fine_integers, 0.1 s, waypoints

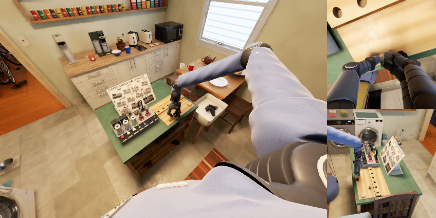R 727 -296 897, 0 0 -100, 4 -100 0, 7, tips 0 -14 177, 15 15 178, -15 15 178. Base. Head -17 49. Camera 149 -15 1720, 62 -20 -76, -29 -96 1
72660,-29597,89718,31389,607,1,689,0,-1449,17667,1517,1493,17824,-1517,1488,17770,0,0,0,-2944,8473

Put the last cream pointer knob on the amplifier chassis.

72273,-27098,95365,31263,-2780,11,0,0,-443,17272,1517,583,17537,-1517,788,17570,-3,9,0,-2900,8459
